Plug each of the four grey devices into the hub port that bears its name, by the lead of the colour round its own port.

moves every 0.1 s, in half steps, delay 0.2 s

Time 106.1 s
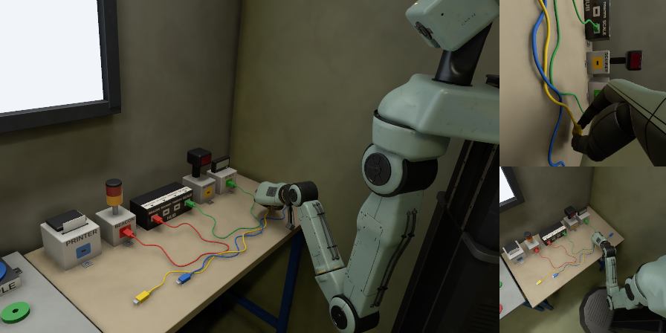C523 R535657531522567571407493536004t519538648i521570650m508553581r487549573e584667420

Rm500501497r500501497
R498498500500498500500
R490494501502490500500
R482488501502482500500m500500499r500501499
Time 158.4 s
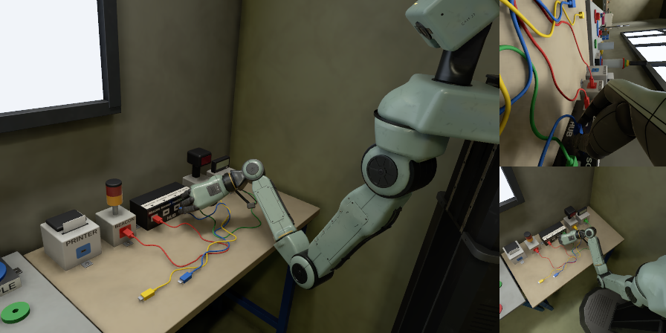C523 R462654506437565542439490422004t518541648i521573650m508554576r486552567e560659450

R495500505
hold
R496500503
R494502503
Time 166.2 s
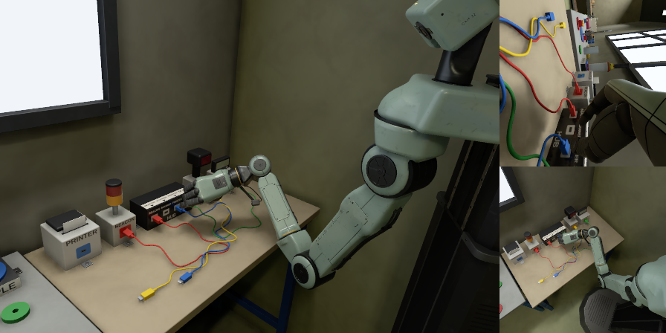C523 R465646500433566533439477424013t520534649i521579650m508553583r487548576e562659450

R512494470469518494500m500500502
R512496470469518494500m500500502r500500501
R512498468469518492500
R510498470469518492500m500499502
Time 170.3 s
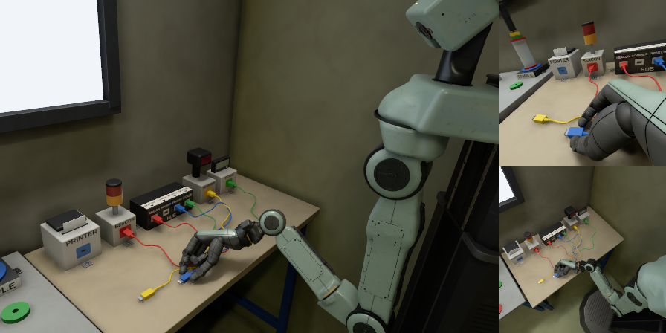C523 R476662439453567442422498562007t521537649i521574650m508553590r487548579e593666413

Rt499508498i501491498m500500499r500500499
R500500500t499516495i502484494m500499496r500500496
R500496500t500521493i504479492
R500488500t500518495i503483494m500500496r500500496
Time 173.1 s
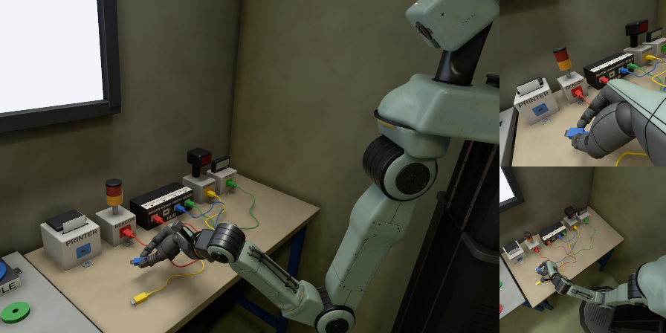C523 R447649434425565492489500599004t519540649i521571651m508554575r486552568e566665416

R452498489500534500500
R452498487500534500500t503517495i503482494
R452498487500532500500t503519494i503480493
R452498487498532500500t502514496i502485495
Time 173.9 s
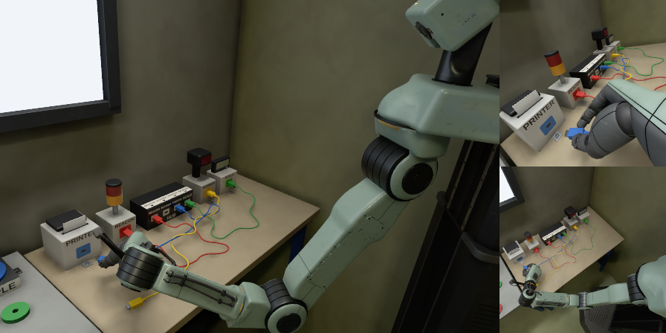C523 R426649430429564530540501592004t519540649i521571651m508554575r486552568e532651404

R467512521498522498500t503512497i502487496
R472518532498520498500t502510498i501488497
R477520534498518500500t503512497i502487496
R480518529498516500500t502514496i502485495
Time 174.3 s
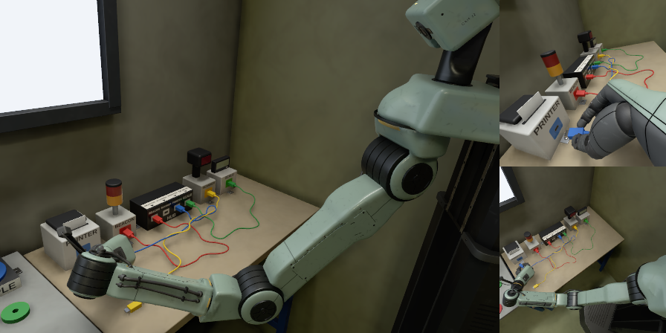C523 R417650432437564544558502581004t519539649i521571650m508554575r486552568e517640401

R490510518t503516495i503483494
R499502506500502500500t503518495i503482494
Rt503516495i503484494
Rt502510497i502489496
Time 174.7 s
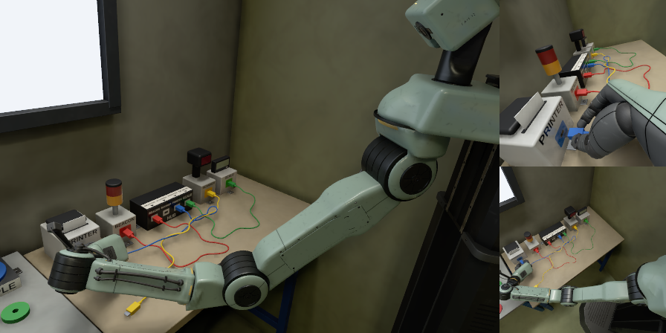C523 R413654439443565550567502574004t519540649i521571651m508554575r486552568e510633402

Rt502509498i502490497
R496500501498504502500
R492498501497508505500
Ri501489497
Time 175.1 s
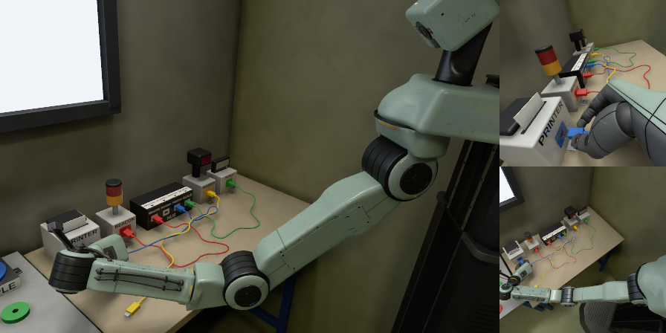C523 R413654439443565550567502574004t519539649i522571650m508554575r486552568e510633403

hold
hold
hold
R498500500496502503500
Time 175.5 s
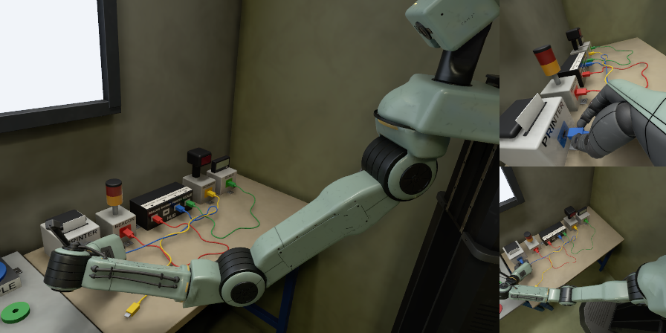C523 R412654439443564552570504571004t519539649i522571651m508554575r486552568e508631402

R494500501495504505500
R494500503
R496500503
R496500503
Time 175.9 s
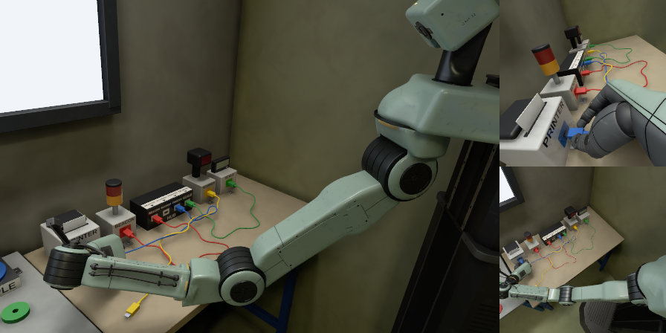C523 R411654439443564551571507570004t519539649i522571651m508554575r486552568e507630403

R495502505t503511497i502487496
Rt503513496i502485495
Rt503515496i502484495
Rt504516495i503482494
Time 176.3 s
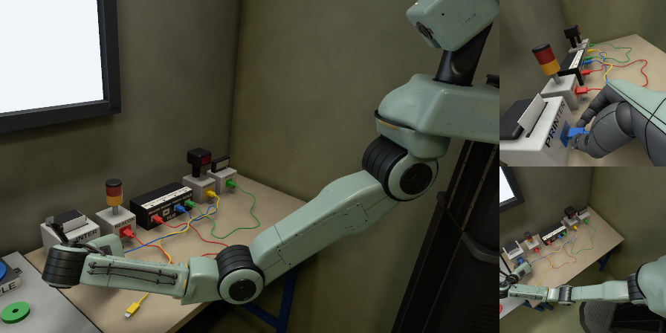C523 R411654439443564551571508570004t519540649i522571651m508554575r486552568e507630403

Rt504518495i503480493
Rt504518494i503479492
R494502503
R491502505
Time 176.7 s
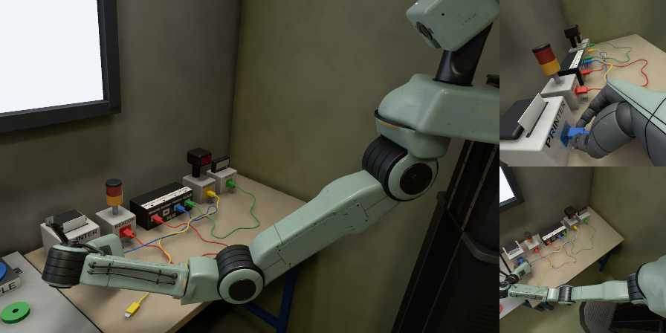C523 R411654439443564551571508570003t519540649i521571651m508554575r486552568e507629403

R489502506
R487504506500502500500
R485504508
R485506508
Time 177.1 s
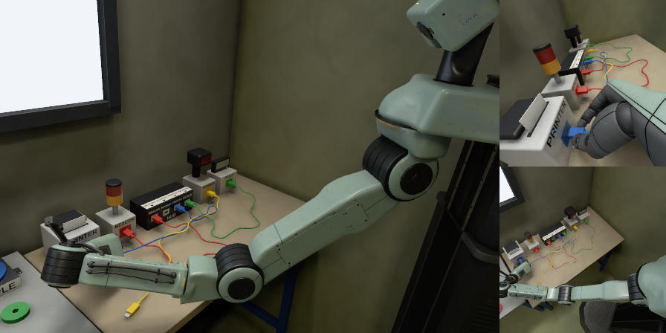C523 R410654439443564551571507570003t519541648i521572651m508554575r486552568e506629403

R483506508
R481506509
R481506511t503517495i504479493
R481506511
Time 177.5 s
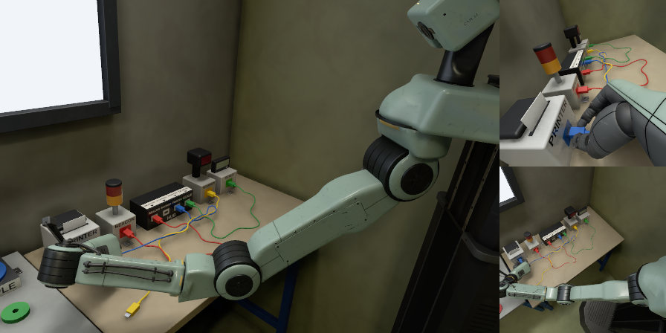C523 R410654440444564552572507569003t518542648i521572651m508554575r486552568e505627403

R485506506500500500500
hold
hold
hold
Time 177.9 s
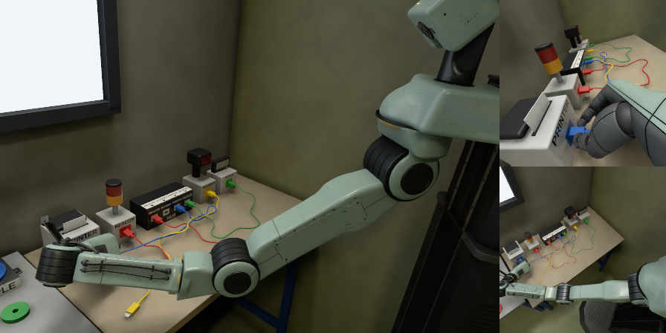C523 R409654440444564553573507568002t518543648i522573651m508554575r486552568e503625403

R489506506t502508498i501489497
R492504503t500501500i500499500
R496502501t500499500i500501500
R498502500
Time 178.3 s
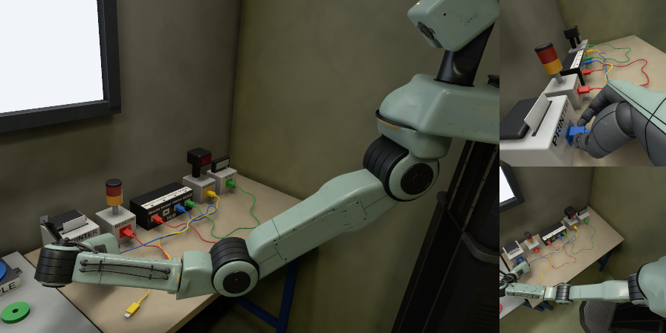C523 R409654440444564553573507568003t518542648i521574651m508554575r486552568e503625403

R500502500t500499500i500500499
R500500500t500499500
Rt501495500i500504500m500500501r500500501
Rt501491500i499506499m500500502r500498505
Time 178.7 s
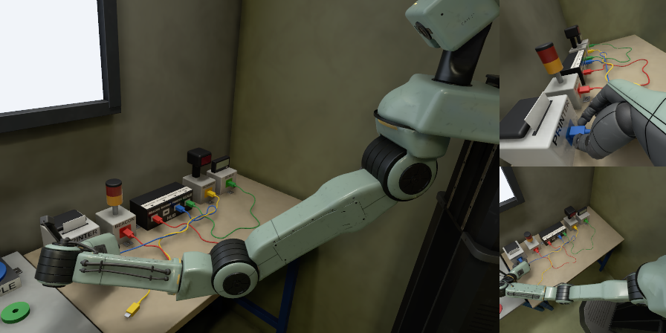C523 R408654440444564552572507569005t517541648i521576651m508554575r486552568e504626403

Rt502493500i499505499m500499507r500499506
Ri499501499m500500507r500499506
Rm500500507r500499506
Ri500498500m500500503r500499505
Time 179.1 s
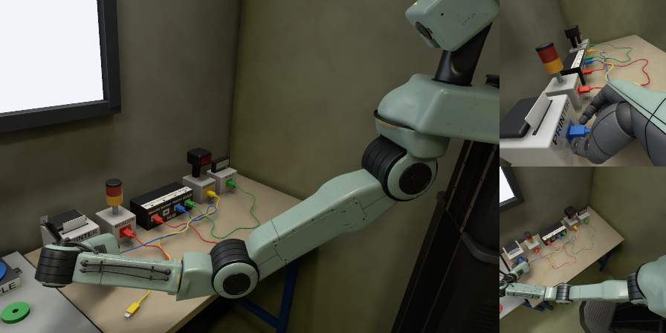C523 R408654440444564552572507569015t519533648i521581650m508554580r487550573e504626403

Rm500500503r500499504
Rm500500503
R506492497
R517472490m499500502r500500501
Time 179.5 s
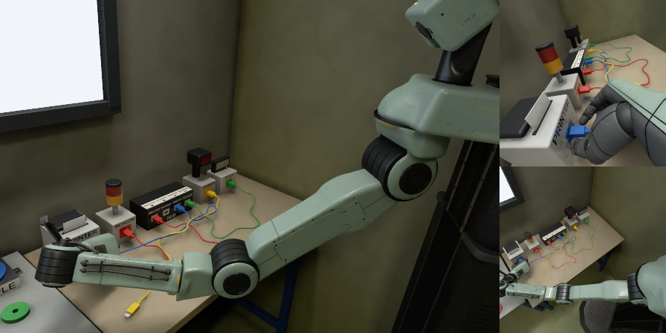C523 R408654440444564552572507569015t519533648i521580650m508554585r487549579e504626403

R526462482500494500500m499500502
R532470483500484500500m500499502
R535480487502478500500
R533488489502472500500m500499501
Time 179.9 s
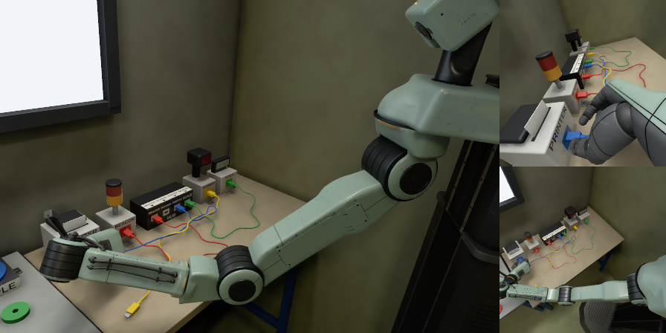C523 R412648437442565550569507572014t519533648i521580650m508553588r487549580e507629402

R531494492502466500500
R531496493504464501500
R531496493504466501500
R529498494502466500500
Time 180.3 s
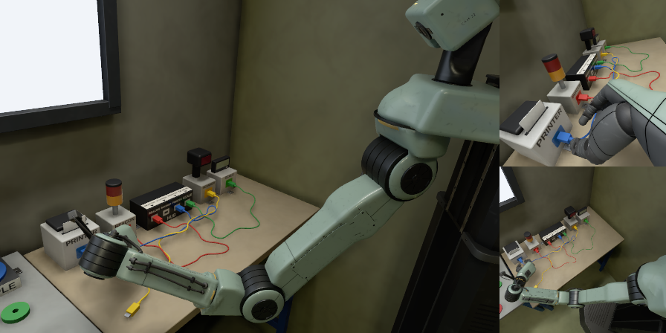C523 R419646434432564535551507586014t519533648i521580650m508552589r487549580e520642403

R527500494502464500500
R528500496502466502500
R528500496502466502500
R528504496502464500500
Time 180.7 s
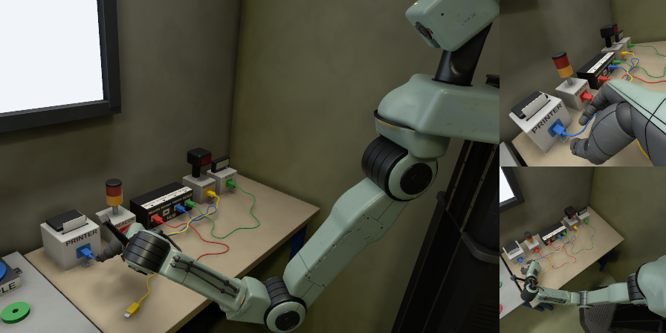C523 R425645432425564517526505597014t519533648i521580650m508552589r487549580e534653407

R526506496502464500500
R524506497502466500500
R524506497502466500500
R522506499502464500500
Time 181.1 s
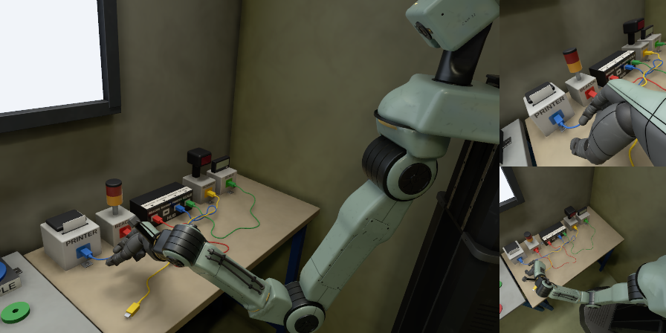C523 R431646430423564497498503600014t519533648i521580650m508552589r487549580e547660412

R522506499502464502500
R522506497502466502500
R524506497502466500500
R522506497502464500500
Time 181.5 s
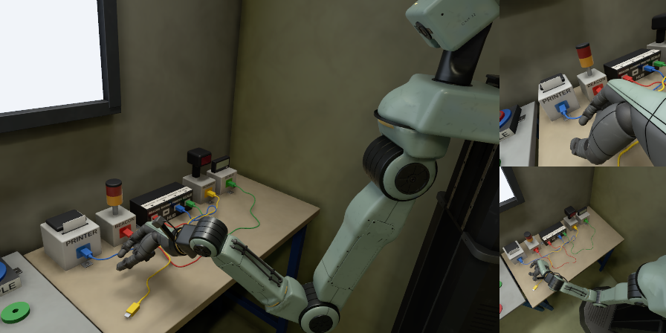C523 R437647429427564477472502596014t519533648i521580650m508552589r487549580e558663417

R522508497500464500500
R522508497500466500500
R522510497502466500500
R520512495502464500500
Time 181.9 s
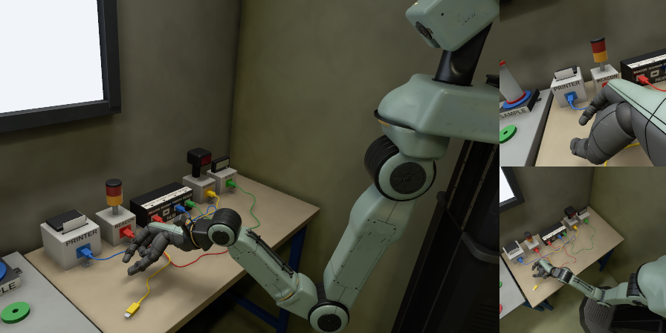C523 R442649427436565459447501585014t519533648i521580650m508552589r487549580e566665420

R521516495502464500500
R521520495502464500500
R521522495502464500500
R521524493502466500500
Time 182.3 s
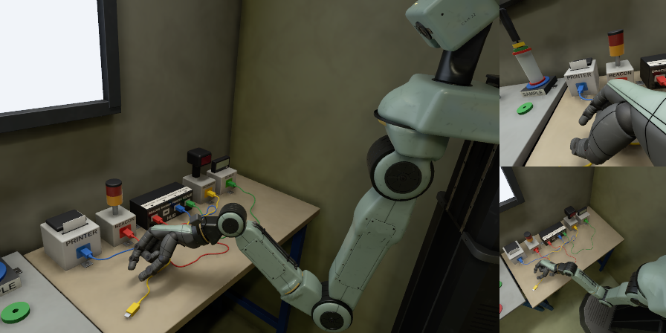C523 R447652425449566444426499567014t519533648i521580650m508552589r487549580e570666422

R521524493500466500500
R518520495500472498500
R512514496502480500500
R506508497502488500500
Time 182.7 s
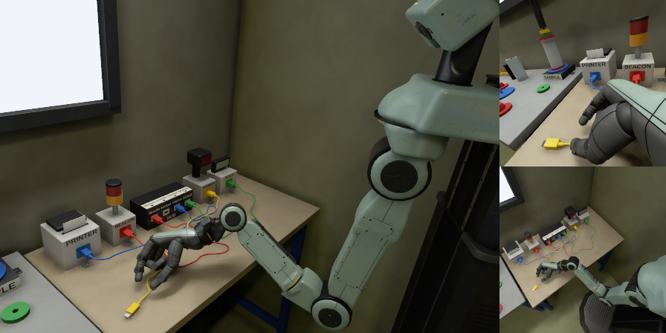C523 R453657423465566434411499545014t519533648i521580650m508552589r487549580e571666423

R502502500
hold
hold
R493504481500502500500
R488508461500504500500
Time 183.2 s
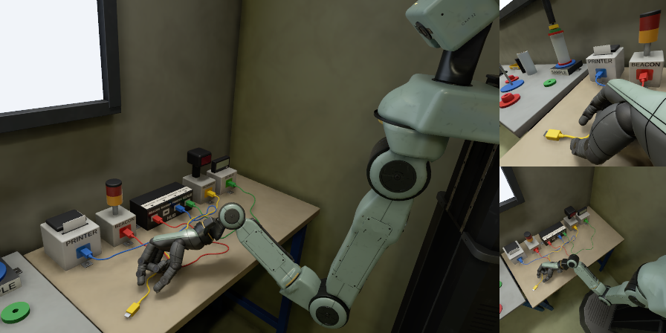C523 R454659423470567432408498539014t519533648i521580650m508552589r487549580e570666424

R485508452498504500500
R483508452498504500500
R486512462500504500500
R490514473i500499500
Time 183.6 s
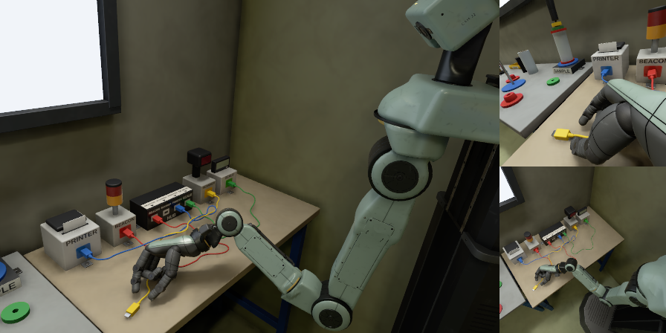C523 R452660416469567432409499540014t519533648i521580650m508552589r487549580e571666423

R496510486t500503500i500495500
R499506496
Ri500495500
Rt499503500i501495500
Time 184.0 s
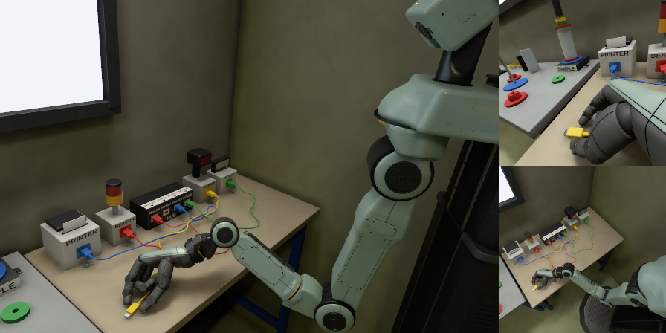C523 R449662410468567433409499542013t520534648i521578650m508552589r487549580e572666421

Ri501495500
Rt498503500i500495500
R500500500t498504500i500497500
R500496500t499505499i501494498m500500499r500500499
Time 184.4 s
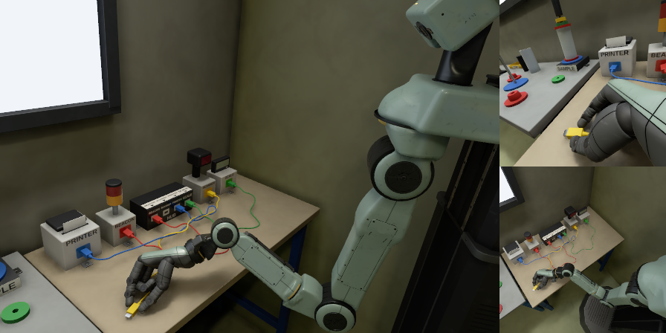C523 R450662410468567433409499542007t521536648i522572650m508552589r487549580e572666421

R500490500t500511497i502488496m500500496r500500496
R500480500
R500476500t501507498i501494498m500500496r500500496
R500476500m500500496r500500497
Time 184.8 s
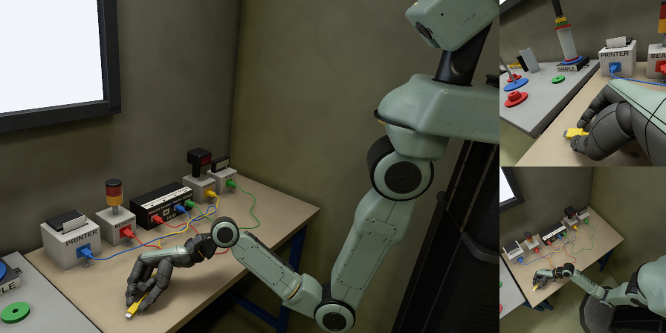C523 R449661410468567433409499542005t520537649i522570650m508552588r487549578e571666421

R500484500m500500496r500500497
Rm500500496r500500497
Rm500500496r500501497
hold
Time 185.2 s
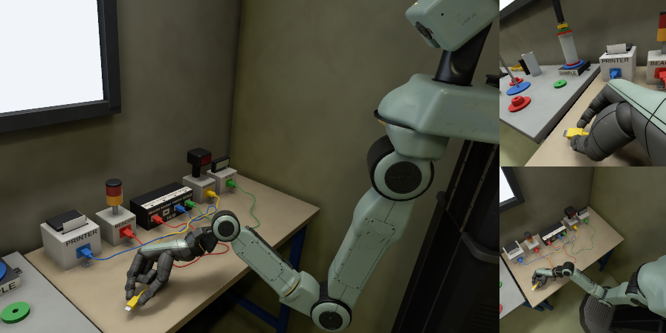C523 R450657410468567433409499542005t520537648i522570650m508553583r487549574e569666422

R500500502500502500500m500500497r500501497
R504496514500510500500m500501497r500501497
R508492527500518500500
R511488537500526500500
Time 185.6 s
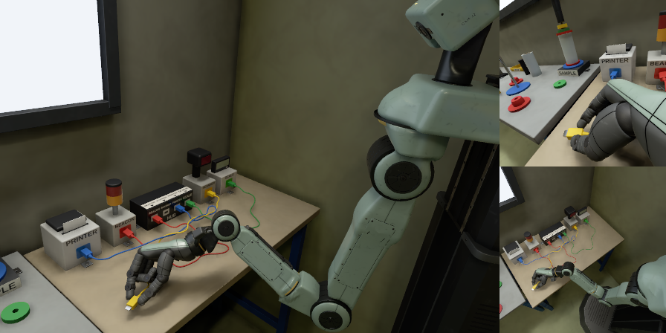C523 R450657410467567433410499543005t520537648i522570650m508553579r487550570e569666422

R512486543500530500500r500501499
R513484547500534500500i501493497m500500499
R511484547500534500500t501509498i501491497
R512486545500534500500t501511497i501489496
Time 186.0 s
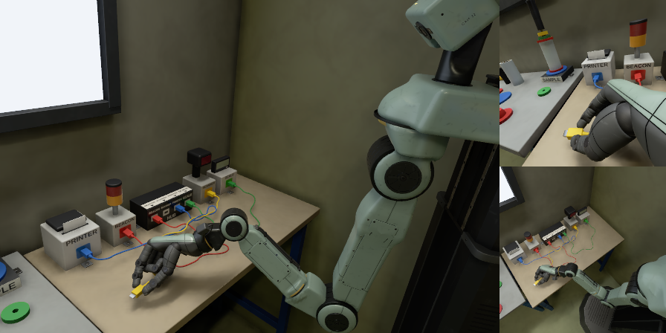C523 R451654418456567440419499559005t520537648i522570650m508554576r487551568e574666421

R513488547500534500500t502513496i502488496
R513488549500534500500t502514495i502486495
R511490549500534500500t502516495i503484494
R511492549500534500500
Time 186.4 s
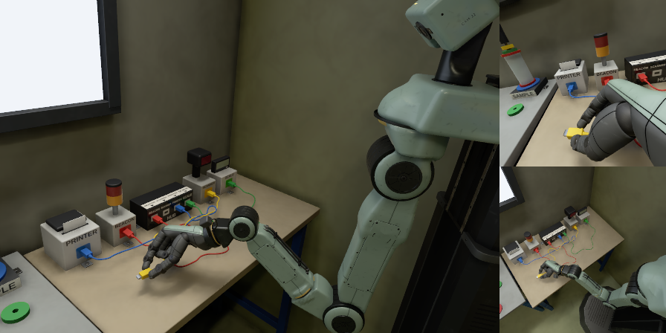C523 R453651429441566453437499578005t521538648i521570650m508554576r487551568e577667420

R511496551500534498500
R512498553500534498500
R512498553500534500500
R512500553500534500500
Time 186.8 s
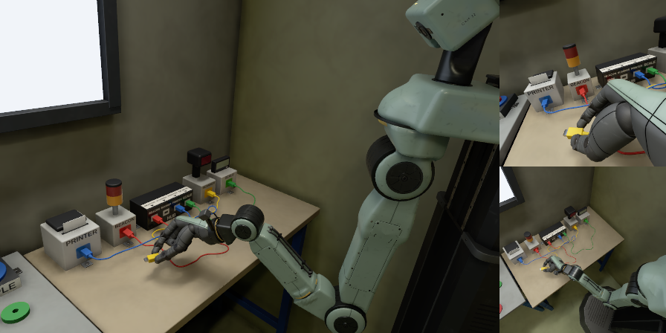C523 R456649441432566470459500591004t521538648i522570650m508554576r487551568e578667420

R512500553500534500500
R510500553502534498500
R510500553502534498500
R510500553500534500500
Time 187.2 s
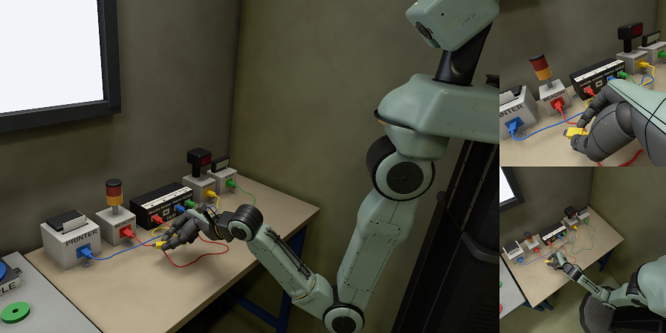C523 R458649454426566488484500599004t521538648i522570650m508554576r487551568e576667420

R510498553500534500500
R510498553500534498500
R510500553500534498500
R508500553500534500500
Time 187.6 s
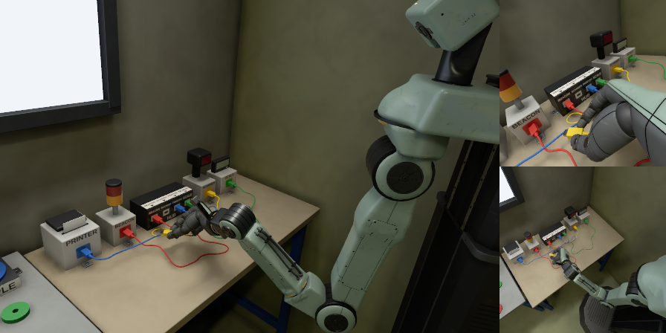C523 R461649467425566507510500599004t521538648i522570650m508554576r487551568e571666421

R508498553500534500500
R510498553500534498500
R505500552500532498500
R496504543500528500500
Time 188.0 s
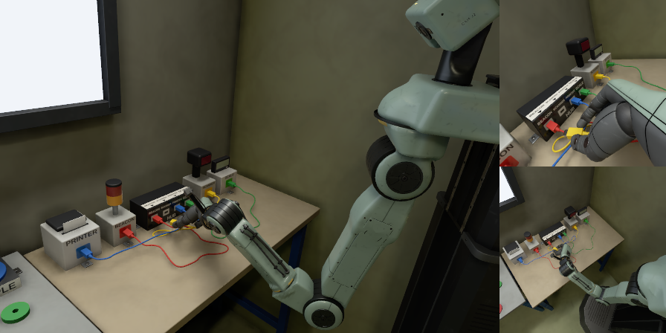C523 R463649480430566526536501593004t521538648i522570650m508554576r487551568e563665422

R486510532500526500500t502513497i501487496
R477516525500524498500t500511497i502488496
R471518522500520498500t499506499i501493498
R470518518500518500500i501492498
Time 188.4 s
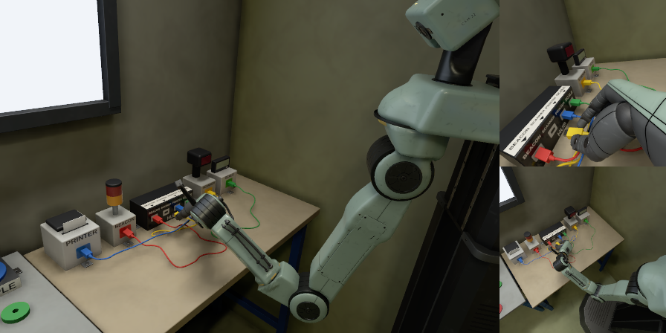C523 R463650490438567541556501583004t521538648i522570650m508554576r487551568e554662425

R474514516500516500500
R485508508
R496502503500502500500
hold
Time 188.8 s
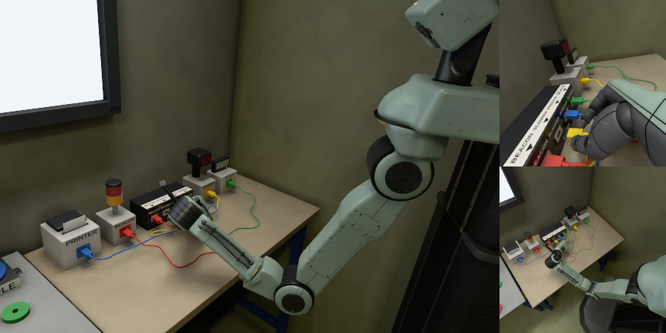C523 R457654495445567549567501574005t520537649i521570650m508554575r487551567e544658427

hold
R498500502499500506500
R497500505498500512500
R495500505497500510500
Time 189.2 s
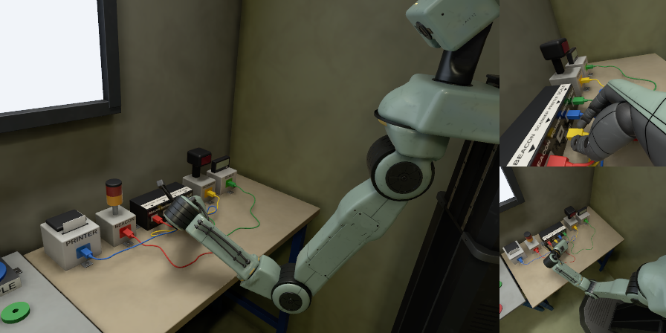C523 R456654496445567550568501573006t520537649i521569650m508554575r487551567e544658427

R495500505
R495500505
R497502505
R496502503
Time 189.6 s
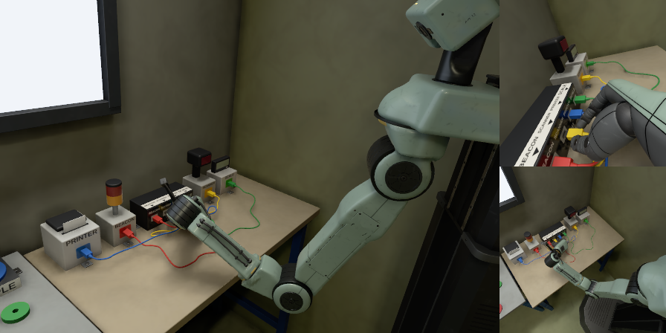C523 R455654497441564549568507573006t520537649i521569650m508554575r487551567e544658427

R494502503t501509498i501491498
Rt502511497i502489497
Rt502513497i502487496
Rt502515496i503485495
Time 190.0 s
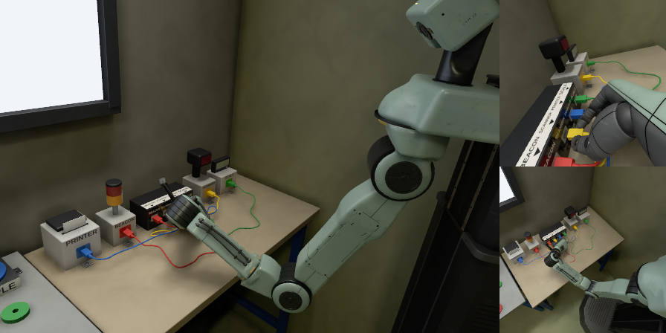C523 R455654497441564549568506573005t519537648i521570650m508554575r487551567e544658428

Rt502517496i503483494
Rt502518495i503481493
R494500503
R490502503t502518494
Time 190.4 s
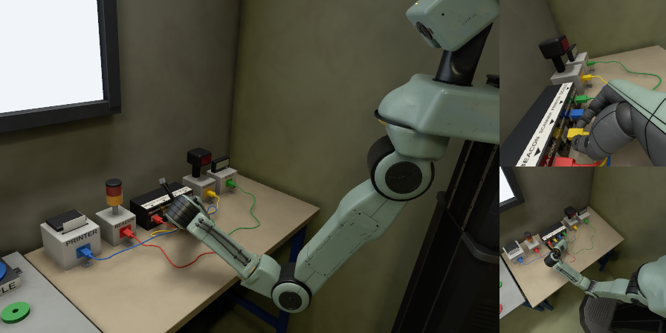C523 R454654497441564549568506573004t519538648i522570651m508554575r487551567e544658428

R488502504500502500500
R486502504
R485504506
R483504507
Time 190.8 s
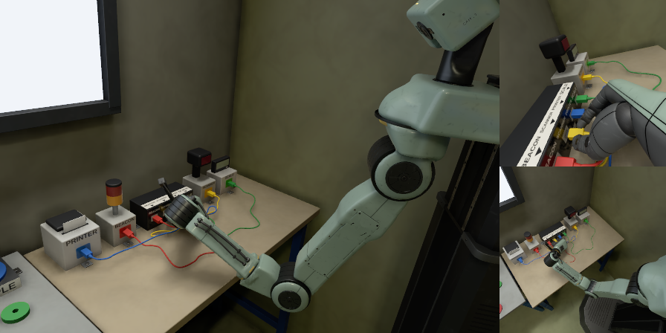C523 R454654497441564549568506573003t518539648i521570650m508554575r487551567e543658428

R483504507500500500500
R481506507
R479508507
R481508507
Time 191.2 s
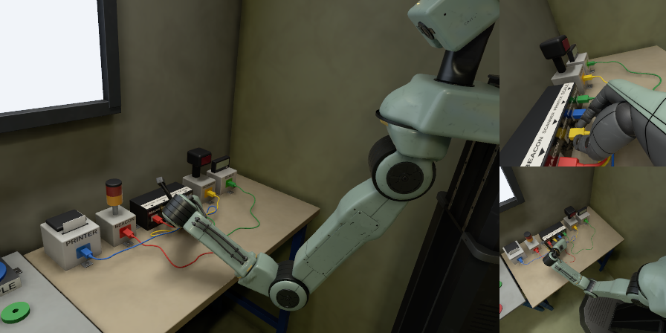C523 R453654498442564550569506572003t517540648i521571651m508554576r487551567e541657428

hold
hold
R488506504
R492504503t503511497i502486495m500500502r500499502
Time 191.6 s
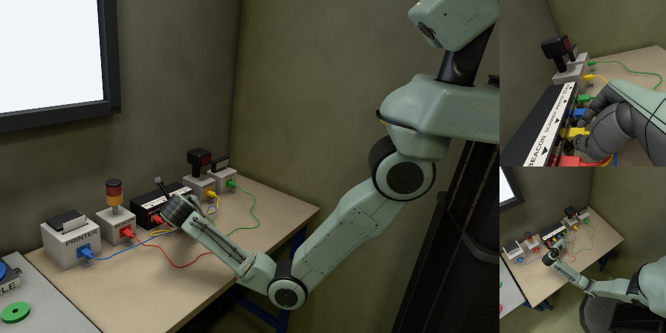C523 R452654498442564550569506572003t517540648i521571651m508554576r487551567e541656428

R496502503t502501500i500499498m500499509r500499506
R498502500t502494501i499507500m500500509r500496509
R498500500500500500500t502493501i499509500m500499510r500497509
Rt502493501i499508500m500500506r500499506
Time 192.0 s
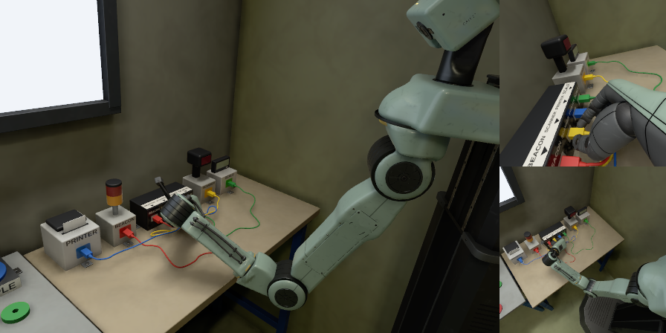C523 R452654498442564550569506572004t518539648i521571650m508553578r487550570e541657428

Rt500497500i499503500m500499504
Rm500500502r500501502
R502498500i500499500
R511486492
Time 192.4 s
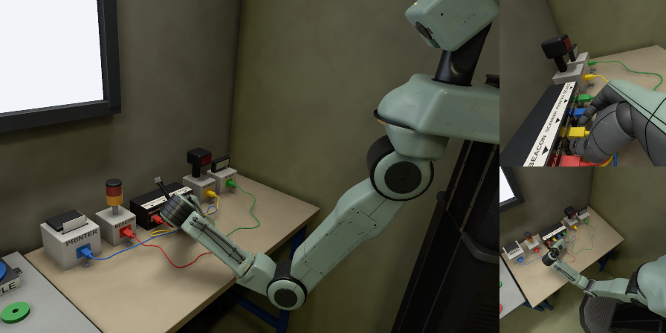C523 R452654498442564550569506572014t520532649i520580650m508552589r487548579e541657428

R522470485
R535462475
R546464465
R558470455
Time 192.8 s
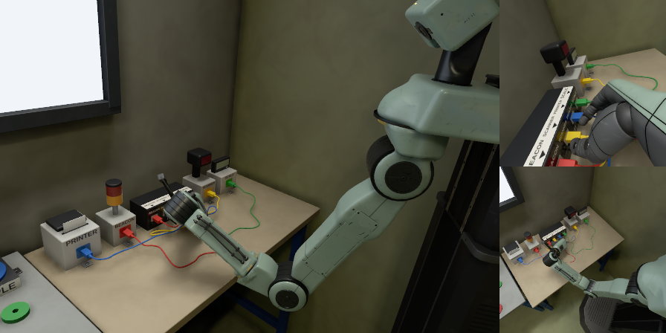C523 R455649495442564550569506572014t519533649i520579650m508552590r487549580e542657427

R567476448
R569482448
R568484450
R555486460
